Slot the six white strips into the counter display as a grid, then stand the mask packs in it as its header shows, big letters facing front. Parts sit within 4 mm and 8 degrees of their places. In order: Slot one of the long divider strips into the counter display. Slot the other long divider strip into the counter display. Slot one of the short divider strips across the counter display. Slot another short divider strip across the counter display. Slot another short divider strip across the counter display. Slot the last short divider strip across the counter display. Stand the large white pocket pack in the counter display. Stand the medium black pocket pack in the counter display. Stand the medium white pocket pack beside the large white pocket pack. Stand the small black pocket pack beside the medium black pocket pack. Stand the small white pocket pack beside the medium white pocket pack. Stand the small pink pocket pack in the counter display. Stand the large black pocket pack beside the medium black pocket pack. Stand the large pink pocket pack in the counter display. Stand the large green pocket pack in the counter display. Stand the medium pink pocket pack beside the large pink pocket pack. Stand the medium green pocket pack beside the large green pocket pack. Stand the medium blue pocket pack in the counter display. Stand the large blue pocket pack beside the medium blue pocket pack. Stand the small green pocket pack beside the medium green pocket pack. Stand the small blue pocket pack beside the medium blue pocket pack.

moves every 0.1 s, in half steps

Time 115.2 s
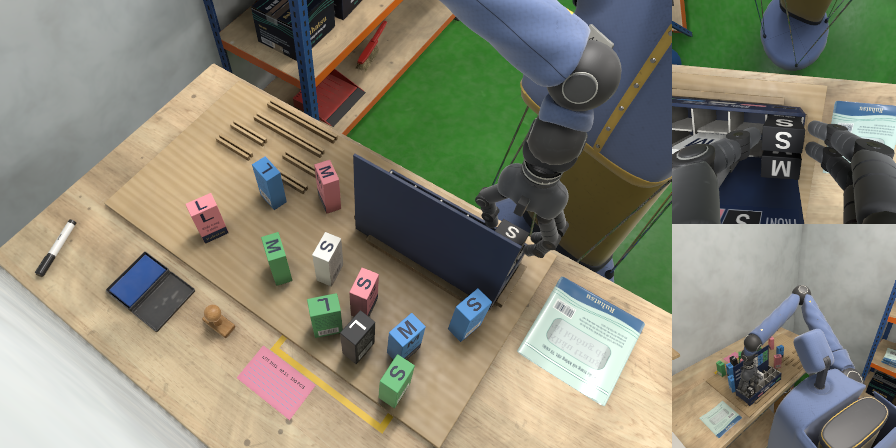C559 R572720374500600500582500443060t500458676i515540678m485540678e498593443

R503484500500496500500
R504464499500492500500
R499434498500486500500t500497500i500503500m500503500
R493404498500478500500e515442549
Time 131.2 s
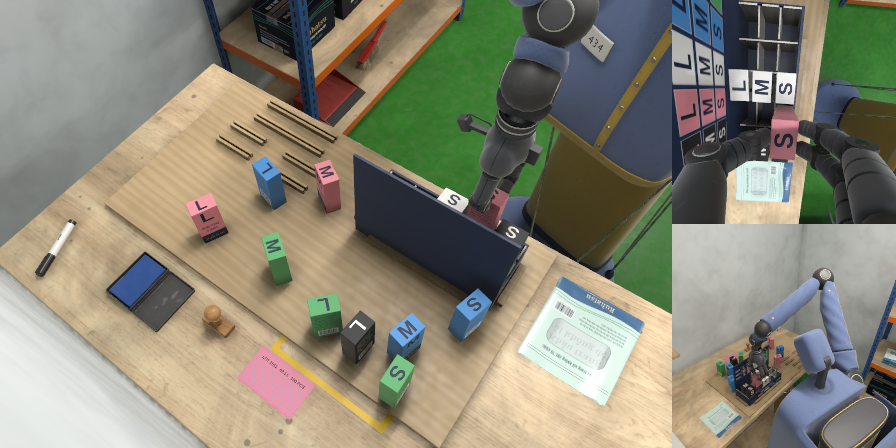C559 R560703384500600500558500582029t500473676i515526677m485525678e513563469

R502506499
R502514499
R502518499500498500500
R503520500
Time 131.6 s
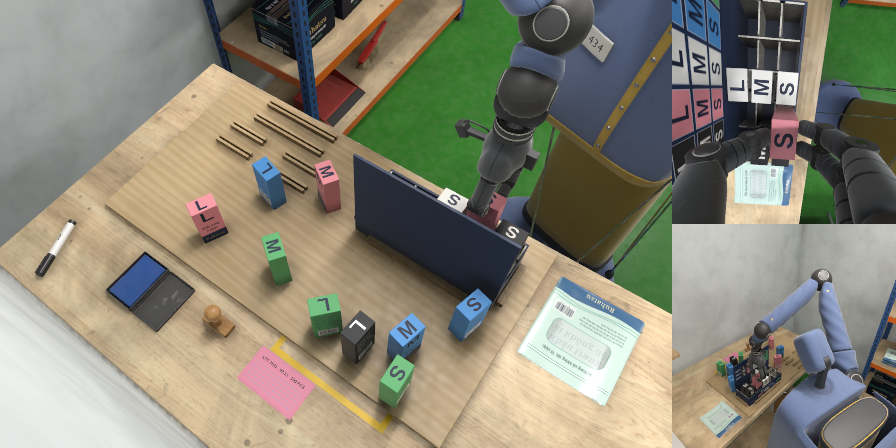C559 R559707383500600500557500582029t500473676i515526677m485525678e512565467

R503528500
R503536500
R503544500e490522470
R502548499e491524469
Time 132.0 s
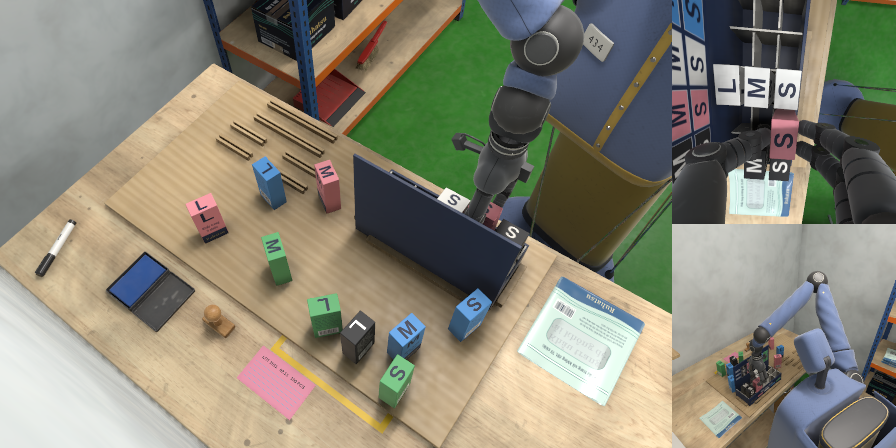C559 R559716383500600500557500582029t500473676i515526677m485525678e509569462

R504540499
R504526499
R503510500
hold
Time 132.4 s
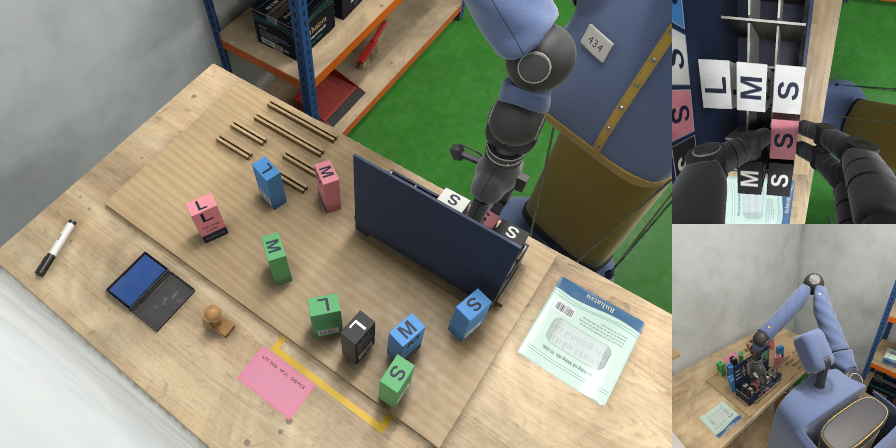C559 R559721383500600500557500582029t500473676i515526677m485525678e508572458

hold
hold
Rt500505499i500496499m500495499
Rt500502500i500499500m500498500
Rt500499500i500501500m500501500
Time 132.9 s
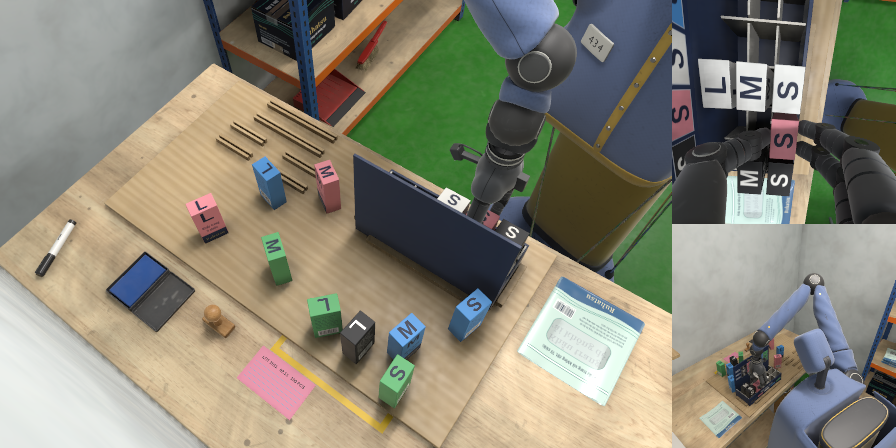C559 R559721383500600500557500582030t500473677i515526678m485525678e508572458

Rt500498500i500502500m500502500
Rt500497500i500503500m500503500
Rt500497500i500504500m500504500
Ri500502500m500504500
Rt500498500i500502500
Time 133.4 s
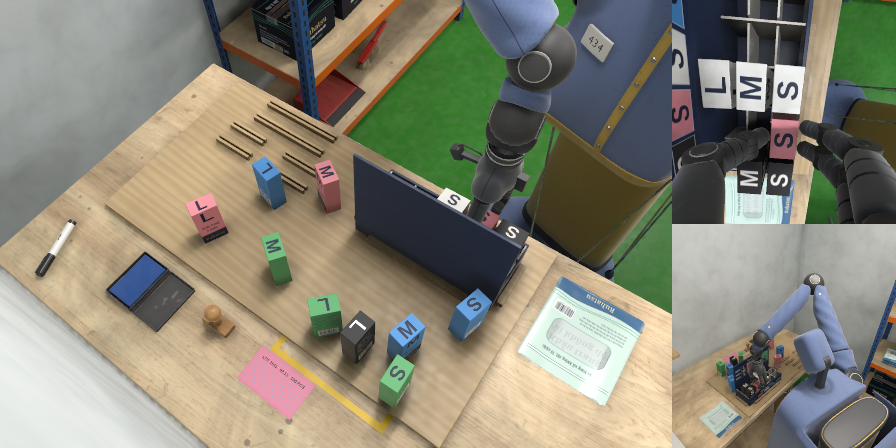C559 R559721383500600500557500582038t500469677i515530678m485529678e508572458

hold
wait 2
R503496498
R504492499
R503472500
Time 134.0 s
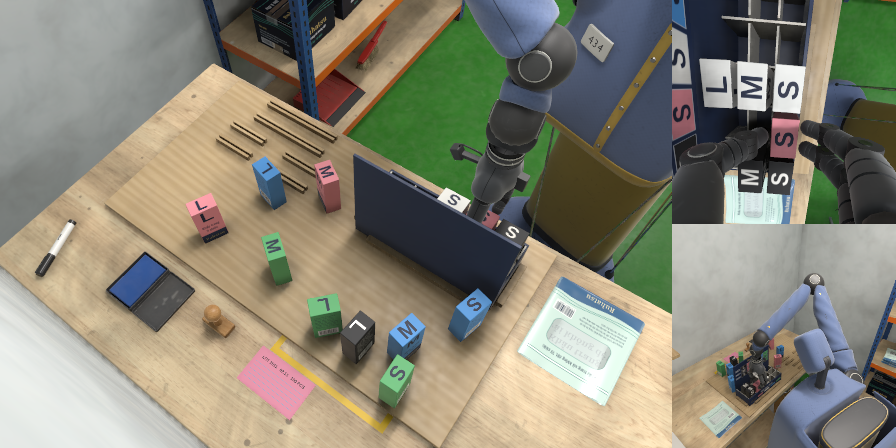C559 R560720383500600500557500582040t500468677i515531678m485531678e508572459

R503448500500502500500t500496500i500504500m500504500
R503412500t500488500i500512500m500512500e520458552
R503384498500502500500t500488500i500512500m500512500e530446568
R498372491499504498500i500509500e529450571
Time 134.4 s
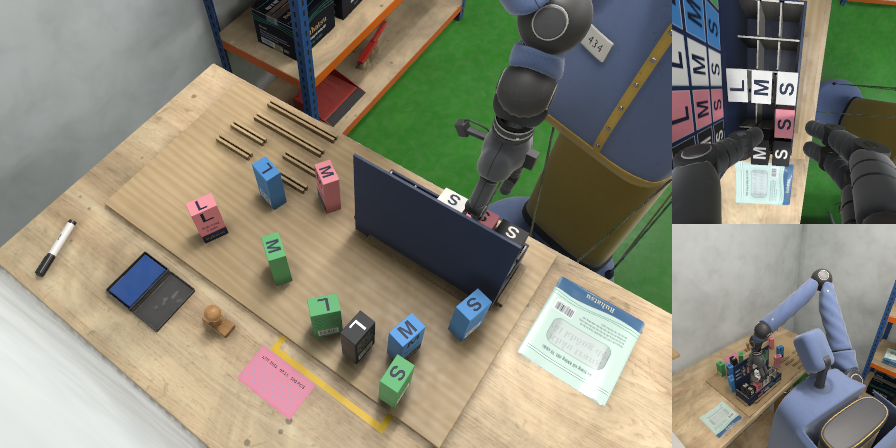C559 R559702383500600500558500581058t500459677i515539678m485539679e512563470

R491372482e529458564
R475382461500504497500e529466541
R458398442500504497500e525476516
R437426422499504498500e517488487
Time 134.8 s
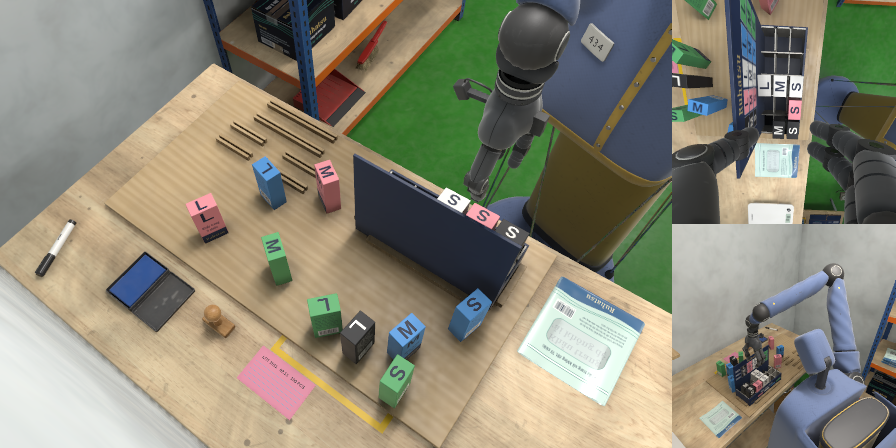C559 R554677376502600499561500580065t500456677i515543678m485543678e519555479

R421458412499506498500e508502461
R415494409499506498500e496516445
R410522413497504500500e485530435
R409544419497504500500e479540433
